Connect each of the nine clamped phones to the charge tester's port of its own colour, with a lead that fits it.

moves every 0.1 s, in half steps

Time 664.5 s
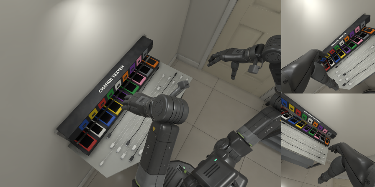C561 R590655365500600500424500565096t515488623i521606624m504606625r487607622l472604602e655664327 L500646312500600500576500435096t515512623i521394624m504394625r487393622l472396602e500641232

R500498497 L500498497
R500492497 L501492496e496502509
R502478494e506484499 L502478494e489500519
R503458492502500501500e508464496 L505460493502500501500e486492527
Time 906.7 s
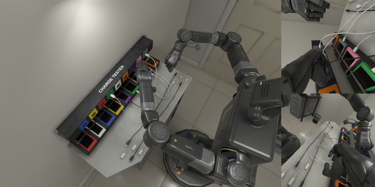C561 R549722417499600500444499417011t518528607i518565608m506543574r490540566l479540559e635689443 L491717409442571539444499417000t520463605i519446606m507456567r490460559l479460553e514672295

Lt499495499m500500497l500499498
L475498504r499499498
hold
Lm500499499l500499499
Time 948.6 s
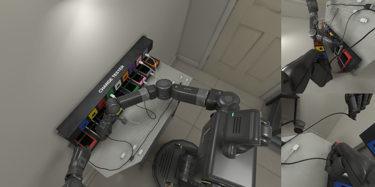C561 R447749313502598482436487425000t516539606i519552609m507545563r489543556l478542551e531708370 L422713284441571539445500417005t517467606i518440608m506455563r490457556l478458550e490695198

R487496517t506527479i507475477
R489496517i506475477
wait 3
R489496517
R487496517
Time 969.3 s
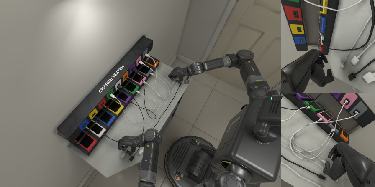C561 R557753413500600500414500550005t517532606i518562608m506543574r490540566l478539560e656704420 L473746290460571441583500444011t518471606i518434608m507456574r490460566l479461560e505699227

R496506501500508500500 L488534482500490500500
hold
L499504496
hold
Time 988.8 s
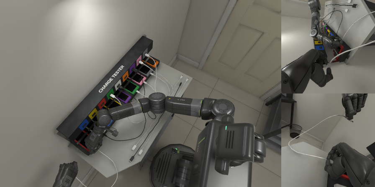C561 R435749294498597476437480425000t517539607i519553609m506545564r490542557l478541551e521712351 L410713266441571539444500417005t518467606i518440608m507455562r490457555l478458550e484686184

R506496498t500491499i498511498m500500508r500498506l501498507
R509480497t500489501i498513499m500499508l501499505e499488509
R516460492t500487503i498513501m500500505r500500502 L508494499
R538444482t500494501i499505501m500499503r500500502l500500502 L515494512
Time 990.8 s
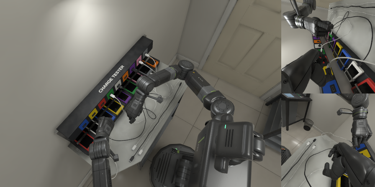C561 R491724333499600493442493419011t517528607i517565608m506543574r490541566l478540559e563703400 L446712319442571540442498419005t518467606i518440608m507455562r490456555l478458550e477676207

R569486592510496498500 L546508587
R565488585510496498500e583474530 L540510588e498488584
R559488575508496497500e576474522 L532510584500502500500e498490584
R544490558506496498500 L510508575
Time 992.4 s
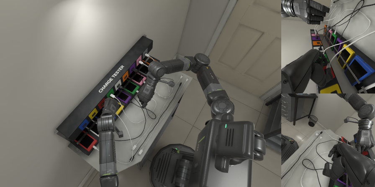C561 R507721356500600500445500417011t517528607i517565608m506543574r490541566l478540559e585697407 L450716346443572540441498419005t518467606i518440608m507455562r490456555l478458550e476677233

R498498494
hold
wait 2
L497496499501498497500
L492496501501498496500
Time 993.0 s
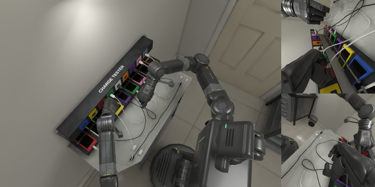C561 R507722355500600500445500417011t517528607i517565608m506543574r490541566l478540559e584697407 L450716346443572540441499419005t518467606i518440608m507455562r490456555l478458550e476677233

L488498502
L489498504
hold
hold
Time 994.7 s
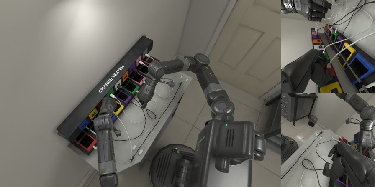C561 R507721355500600500445500417011t517528607i517565608m506543574r490541566l478540559e584697407 L447715348444573540442500419004t517466606i520440609m507455563r490457556l479458551e476679235

Lt502483490i502517489
L496498501t502485492i501514491m500500499l500500499
L496498501t502483490i501517489
L494498502500502500500t503480488i503519487
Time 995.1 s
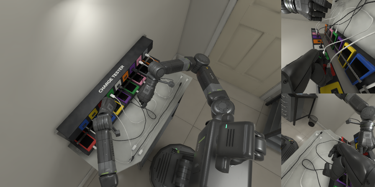C561 R507721355500600500445500417011t517528607i517565608m506543574r490541566l478540559e584697407 L447715348445573541441500419004t517467606i518440608m507455563r490457556l478458551e476680235

Lt503477486i505522485
L494500502t503475484i504523483
Lt503473482i505525481
L492500501
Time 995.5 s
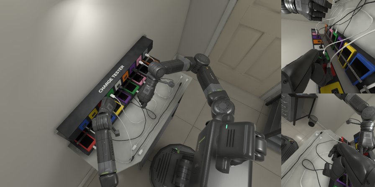C561 R507721355500600500445500417011t517528607i517565608m506543574r490541566l478540559e584697407 L447715348445573541440500420004t519466606i518440608m507455562r490457556l478458550e476680236

hold
L490500502500500500500
hold
hold
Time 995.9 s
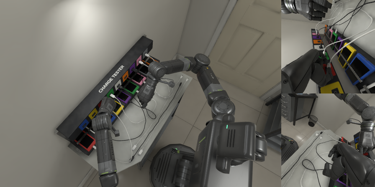C561 R507721355500600500445500417011t517528607i517565608m506543574r490541566l478540559e584697407 L447715348445573541440500420004t519466606i518440608m507455562r490457556l478458550e477680236

hold
hold
L491502503
hold
L489502504
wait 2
R498500501 L489504504
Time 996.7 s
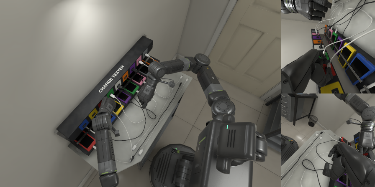C561 R507721355500600500445500417011t517528607i517565608m506543574r490541566l478540559e584697407 L447715348445573541440500420004t519466606i518440608m507455562r490457556l478458550e477680236

hold
L489506504
hold
hold
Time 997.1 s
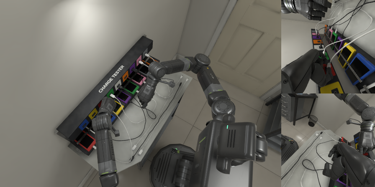C561 R508721355500600500445500417011t517528607i517565608m506543574r490541566l478540559e584697407 L447715348445573541440500420004t519466606i518440608m507455562r490457556l478458550e477681236

hold
L492502501
L496500499
L501498497
L502498495
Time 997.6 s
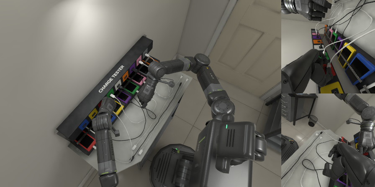C561 R507722355500600500445500417011t517528607i517565608m506543574r490541566l478540559e584697407 L447715348445573541440500420004t518466606i518440608m507455562r490457556l478458550e476680236

L506498494
hold
L507496495t502475482
L507496495
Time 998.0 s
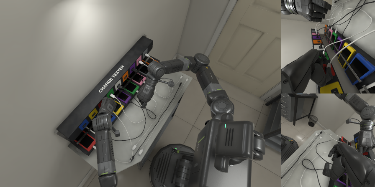C561 R507722355500600500445500417011t517528607i517565608m506543574r490541566l478540559e584697407 L447716348445573541440500420004t518466607i518440609m507455562r490457556l478458550e476680235

Lt502474480i506526479
Lt502477484i505523483
Lt501481488i504520487m500499498r499499498l500499499
Lt501485491i503516489
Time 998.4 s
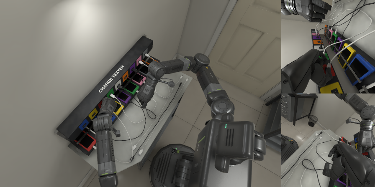C561 R507722355500600500445500417011t517528607i517565608m506543574r490541566l478540559e584697407 L448715347445573541440500420004t517466607i519440609m507455562r490457556l478458550e476680234

Lt501488493i503514491m500500499r499500499
Lm500501501l500500501
hold
Lt503487493i492511493r500500501
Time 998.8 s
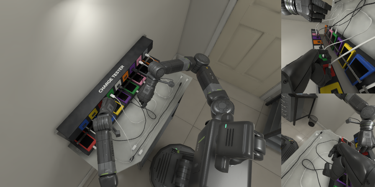C561 R507722355500600500445500417011t517528607i517565608m506543574r490541566l478540559e584697407 L448715347445573541440500420002t514466606i528442608m507455561r489456555l477458550e476680234

hold
hold
Lt504487492m500500501
hold
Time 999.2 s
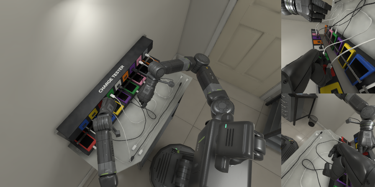C561 R507722355500600500445500417011t517528607i517565608m506543574r490541566l478540559e584697407 L448715347445573541440500420003t516466607i518441608m507455562r490456555l477458550e476680234

hold
Lt503486492i503513493
hold
hold
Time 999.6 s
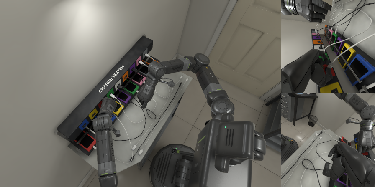C561 R507722355500600500445500417011t517528607i517565608m506543574r490541566l478540559e584697407 L448715347445573541440500420003t517466606i522441609m507455563r490456555l477458550e476680234

hold
Li497514491
hold
hold
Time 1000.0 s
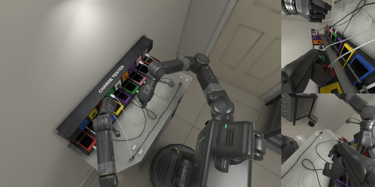C561 R507722355500600500445500417011t517528607i517565608m506543574r490541566l478540559e584697407 L448715347445573541440500420003t517466606i522441609m507455563r490456555l477458550e476680234

hold
hold
hold
hold
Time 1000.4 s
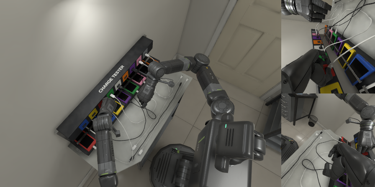C561 R507722355500600500445500417011t517528607i517565608m506543574r490541566l478540559e584697407 L448715347445573541440500420003t517466606i522441609m507455563r490456555l477458550e476680234

Lt504486493
hold
hold
L512500485t504488494i499512492e499488485
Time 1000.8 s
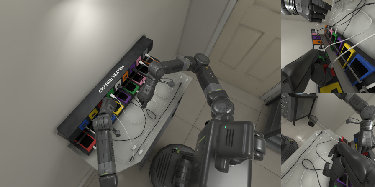C561 R507722355500600500445500417011t517528607i517565608m506543574r490541566l478540559e584697407 L448715347445573541440500420003t518466607i522441609m507455563r490456555l477458550e476680234

L524502472t503490495i498511493
L541504453t503491496i498510494
L554508442t502492496i499508495
L561514433t498497499i500502500
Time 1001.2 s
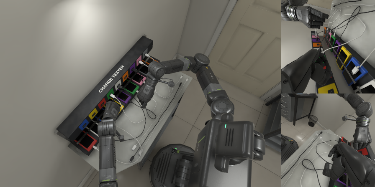C561 R507722355500600500445500417011t517528607i517565608m506543574r490541566l478540559e584697407 L453716342445573541440500420000t520460604i520448604m507455563r490456555l477458550e476677226

L563520433t497504503i499498504m499501512r501503511l502503509
L555534435t498501502i500501503e503494437
L545548443t499498502e503508448
L532566452m500500503e501524461
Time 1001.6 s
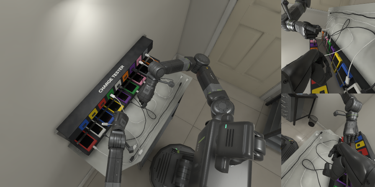C561 R507722355500600500445500417011t517528607i517565608m506543574r490541566l478540559e584697407 L464723329445573541440500420000t518461606i519448608m506456574r491460566l479461559e476676214

L519554470t500498500i500501500l500500501e500524477
Lt500498498i500503498m500500499r499500498l500500499
Lt500498498i500504498m500500497r499500497l500500498
L501498497m500500497
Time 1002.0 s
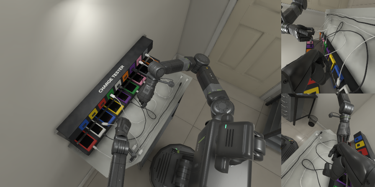C561 R507722355500600500445500417011t517528607i517565608m506543574r490541566l478540559e584697407 L466730325445573541440500420000t518460606i519448608m506457573r490459565l479461559e476679211

Lm500500497r500500497l500500497
Lm500500497
L501498497r500499498l500499498
Lr500499498
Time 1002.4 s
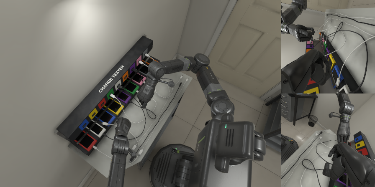C561 R507722355500600500445500417011t517528607i517565608m506543574r490541566l478540559e584697407 L466730325445573541440500420000t517460606i519449608m506456569r490459562l479460556e476679211

Lm500500499
Lt500498499i500502499
hold
hold
